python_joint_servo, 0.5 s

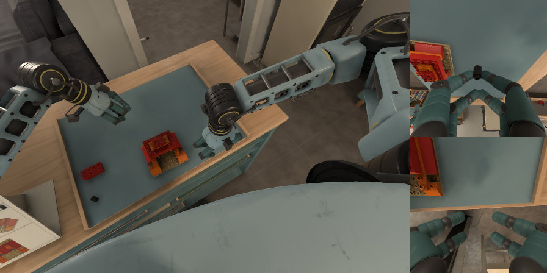R joints 85 48 -110 131 -109 74 -13, 320 -131 915, 0 0 -100, 17 -99 0, 38, tips 18 -27 112, 19 27 111, -19 27 111, -19 -27 112. L joints 48 38 -51 94 -108 78 58, 524 117 954, 12 -42 -90, 96 29 0, 9, tips 19 10 130, 19 -15 131, -19 -5 128, -19 5 128. Torso joints 766. Base. Head -19 63. Camera 113 -20 1445, 43 -15 -89, -33 -95 0
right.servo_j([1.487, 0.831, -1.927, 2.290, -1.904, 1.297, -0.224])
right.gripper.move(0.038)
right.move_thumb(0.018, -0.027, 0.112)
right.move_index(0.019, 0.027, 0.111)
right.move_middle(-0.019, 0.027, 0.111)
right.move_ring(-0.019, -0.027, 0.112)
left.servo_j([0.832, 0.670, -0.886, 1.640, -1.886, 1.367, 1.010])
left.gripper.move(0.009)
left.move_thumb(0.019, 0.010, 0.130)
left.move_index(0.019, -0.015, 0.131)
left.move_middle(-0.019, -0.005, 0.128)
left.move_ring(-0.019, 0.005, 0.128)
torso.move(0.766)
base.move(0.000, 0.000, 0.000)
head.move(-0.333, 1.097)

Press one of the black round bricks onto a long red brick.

right.move_thumb(0.019, -0.027, 0.112)
right.move_index(0.019, 0.028, 0.112)
right.move_middle(-0.019, 0.027, 0.112)
left.servo_j([0.921, 0.506, -1.029, 1.609, -1.690, 1.616, 0.353])
left.gripper.move(0.000)
left.move_thumb(0.019, -0.006, 0.123)
left.move_index(0.019, 0.013, 0.116)
left.move_middle(-0.019, 0.012, 0.118)
left.move_ring(-0.019, -0.012, 0.118)
